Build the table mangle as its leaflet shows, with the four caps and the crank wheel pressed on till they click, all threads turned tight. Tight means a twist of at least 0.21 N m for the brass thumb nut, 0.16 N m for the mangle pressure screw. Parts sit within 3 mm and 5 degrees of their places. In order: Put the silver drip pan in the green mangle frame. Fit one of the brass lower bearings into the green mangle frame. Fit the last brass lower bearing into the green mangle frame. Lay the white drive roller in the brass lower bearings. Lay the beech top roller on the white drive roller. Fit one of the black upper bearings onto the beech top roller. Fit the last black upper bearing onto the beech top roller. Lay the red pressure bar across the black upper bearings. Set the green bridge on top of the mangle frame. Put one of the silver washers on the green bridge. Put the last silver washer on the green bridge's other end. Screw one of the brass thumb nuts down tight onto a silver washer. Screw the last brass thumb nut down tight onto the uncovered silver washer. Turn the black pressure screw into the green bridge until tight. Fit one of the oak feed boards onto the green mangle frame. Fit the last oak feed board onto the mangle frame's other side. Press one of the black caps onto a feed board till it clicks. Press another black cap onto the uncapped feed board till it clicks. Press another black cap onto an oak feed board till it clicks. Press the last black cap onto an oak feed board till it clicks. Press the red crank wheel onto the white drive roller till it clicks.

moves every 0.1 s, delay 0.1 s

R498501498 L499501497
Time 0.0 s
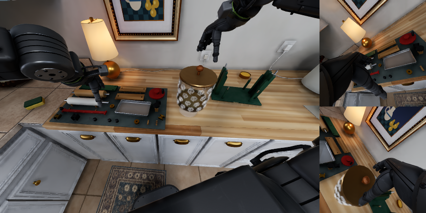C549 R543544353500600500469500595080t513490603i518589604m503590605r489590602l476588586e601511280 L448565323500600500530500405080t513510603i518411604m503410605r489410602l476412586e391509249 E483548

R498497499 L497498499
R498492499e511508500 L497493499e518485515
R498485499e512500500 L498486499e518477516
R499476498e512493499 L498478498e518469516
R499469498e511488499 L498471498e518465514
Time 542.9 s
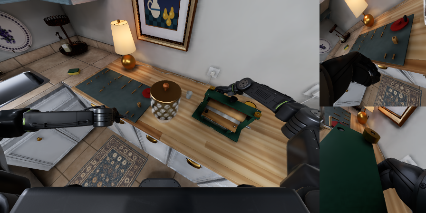C552 R595636377484599496461498592009t512527605i520551606m505547605r492536547l482535543e611572287 L442632329500600500536500407011t512475605i519451605m506451605r492464547l482465543e385561278 E500552

hold
R500499499i498488496
Lt502483494i498512495m499504498
hold
hold
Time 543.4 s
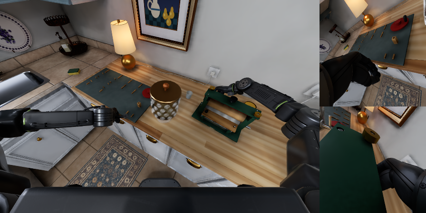C552 R595636377484599496461498592009t512528604i520551606m505547605r492536547l482535543e611572287 L442632329500600500536500407011t512475605i519451605m505451605r492464547l482465543e385561278 E500552

R500495498t502511497i498489496m500498499
R500492498500499500500
R501490498500497501500
R501492498499495501500
R501494498499493501500
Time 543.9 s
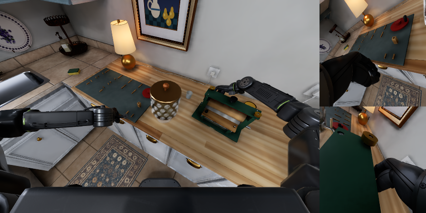C552 R595634376484599495459498591009t512527605i520551606m505547605r492536547l482535543e612571286 L442632329500600500536500407011t512475604i519451605m505451605r492464547l482465543e385561278 E500552

R500495498499492501500
R500496499499492501500
R501496499498493501500
R501496499498493501500
R501496498498493501500
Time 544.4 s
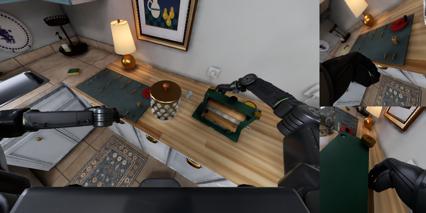C552 R595632376483598492450499587009t512527605i520551606m505547605r492536547l482535543e609572289 L442632329500600500536500407011t512475604i519451605m505451605r492464547l482465543e385561278 E500552

R500496498499493501500
R501496498499493501500t504512497
R500497498
hold
R499498498
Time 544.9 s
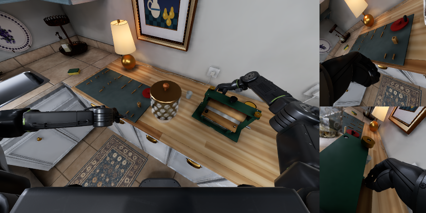C552 R596631376483598488442500582009t512527605i520551606m505547605r492536547l482535543e605572292 L442632329500600500536500407011t512475604i519451605m505451605r492464547l482465543e385561278 E500552

hold
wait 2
R499500499500500499500
R499502499
R499504499500500498500
R499505498
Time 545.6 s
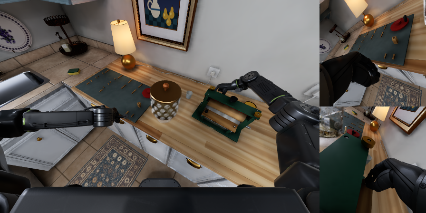C552 R596631376483598488442500581009t513527605i520551606m505547605r492536547l482535543e605572293 L442632329500600500536500407011t512475604i519451605m505451605r492464547l482465543e385561278 E500552

R499505498501500498500
R499505499
R500505499
R499505499500500499500
R500506498
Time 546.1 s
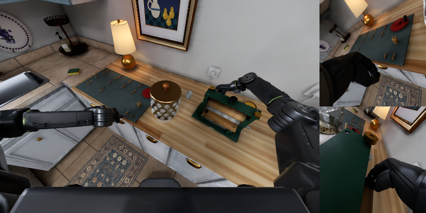C552 R596634376486598489442501581009t513527605i520551606m505547605r492536547l482535543e605573293 L442632329500600500536500407011t512475604i519451605m505451605r492464547l482465543e385561278 E500552

R499506498
R499505498t502513496i498490497
R499505499
hold
R499499499t503516495i498489496m500498499
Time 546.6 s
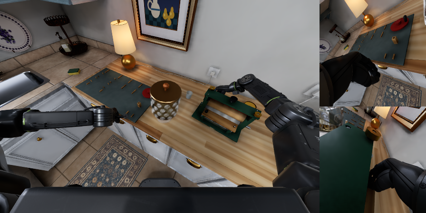C552 R596636376486598488442501581009t512527605i520551606m505547605r492536547l482535543e604574294 L442632329500600500536500407011t512475604i519451605m505451605r492464547l482465543e385561278 E500552

hold
R500499499i497488496
hold
hold
hold
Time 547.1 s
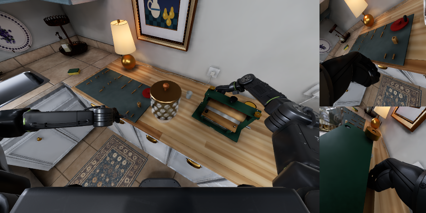C552 R596636376486598488442502581009t512528605i520551606m505547605r492536547l482535543e603574293 L442632329500600500536500407011t512475604i519451605m505451605r492464547l482465543e385561278 E500552

R499498498t503511496i498489496m500498499
R499497498
hold
R499499499
R499501500
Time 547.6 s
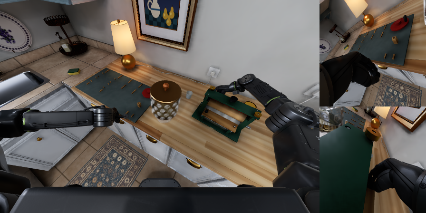C552 R596635376486598488442502581009t512527605i519551606m505547605r492536547l482535543e604574293 L442632329500600500536500407011t512475604i519451605m505451605r492464547l482465543e385561278 E500552

R499503500
R499504499
R499505498
R500504498
hold
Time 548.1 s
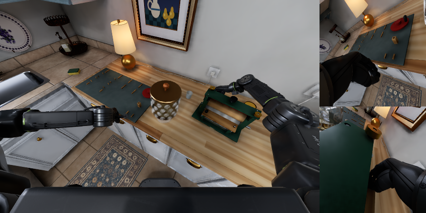C552 R596637377486598488442502581009t512527604i519551606m505547605r492536547l482535543e602574294 L442632329500600500536500407011t512475604i519451605m505451605r492464547l482465543e385561278 E500552

hold
R499500498
hold
hold
Rt501512496i499490496m500499499
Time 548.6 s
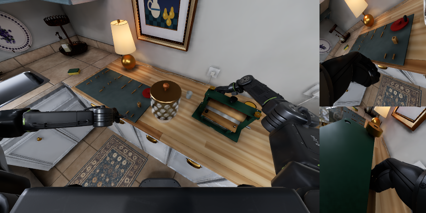C552 R596638377486598488442501581009t513527604i519551606m505547605r492536547l482535543e602575294 L442632329500600500536500407011t512475604i519451605m505451605r492464547l482465543e385561278 E500552

hold
R499500497
hold
hold
Rt503512497i498490497
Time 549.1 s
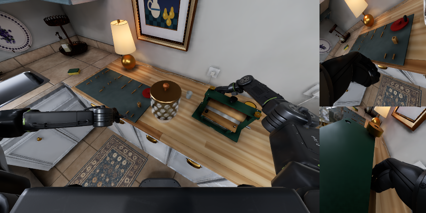C552 R596638376486598488442501581009t511527604i520551605m505548605r492536547l482535543e602575294 L442632329500600500536500407011t512475604i519451605m505451605r492464547l482465543e385561278 E500552

Rt504514496i498489496m500497499
Rt504516495i498488496m500496499
Ri498487495
hold
R499500498500501500500i497487495
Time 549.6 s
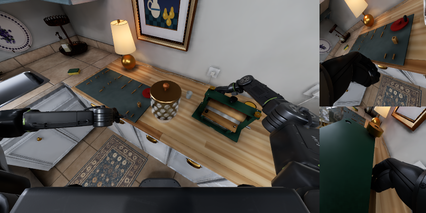C552 R596638376486598488442501581008t511528604i521551606m505547605r492536547l482535543e602575294 L442632329500600500536500407011t512475604i519451605m505451605r492464547l482465543e385561278 E500552

R499500498500502500500
hold
R500500498500502500500
R500500498500502500500t505516495
R500500498500503500500
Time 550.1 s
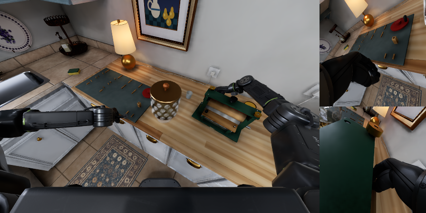C552 R596638377486598489444501583008t511528604i520551606m505547605r492536547l482535543e603575293 L442632329500600500536500407011t512475604i519451605m505451605r492464547l482465543e385561278 E500552

R500500498500503500500
hold
R499500498500502500500
R499500498500502500500
R500500498500503500500
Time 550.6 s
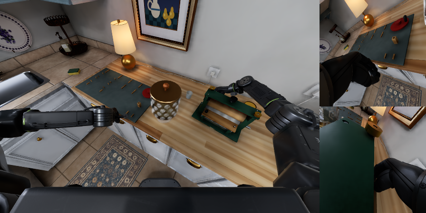C552 R596638377486598489447501585008t511528604i520551606m505547605r492536547l482535543e604575292 L442632329500600500536500407011t512475604i519451605m505451605r492464547l482465543e385561278 E500552

R500500498500503500500
R499500498500503500500
Lt502484495i499512496
R499500498500502500500
R499500498500502500500t506516494m500497499
